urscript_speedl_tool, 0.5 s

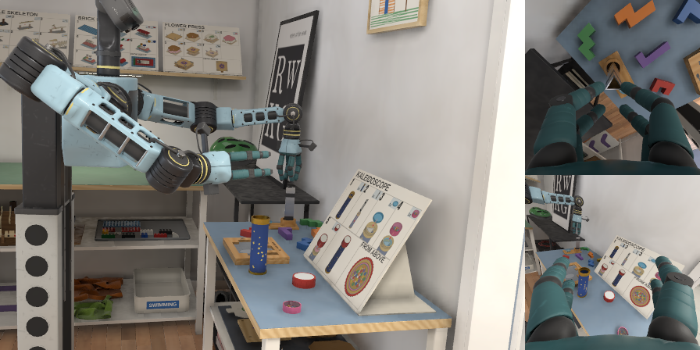R -37 186 1196, 57 7 82, 81 -25 -54, 112, tips 19 -66 131, 19 66 131, -19 66 131, -19 -66 131. L 109 322 1910, 0 100 0, -40 0 -92, 20, tips 19 18 131, 19 -18 131, -19 -18 131, -19 18 131. Camera 501, 1 17 99, 100 -5 0

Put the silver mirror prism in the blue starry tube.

speedl(in_tool([0.000, 0.000, 0.000, 0.00, 0.00, 0.00]), a=5) # right
rq_move(0) # right
set_thumb([0.000, 0.000, 0.000]) # right
set_index([0.000, 0.000, 0.000]) # right
set_middle([0.000, 0.000, 0.000]) # right
set_ring([0.000, 0.000, 0.000]) # right
speedl(in_tool([0.016, 0.007, 0.073, 0.00, 0.00, 0.00]), a=5) # left
rq_move(231) # left
set_thumb([0.000, -0.009, 0.000]) # left
set_index([0.000, 0.007, 0.000]) # left
set_middle([0.000, 0.007, 0.000]) # left
set_ring([0.000, -0.007, 0.000]) # left
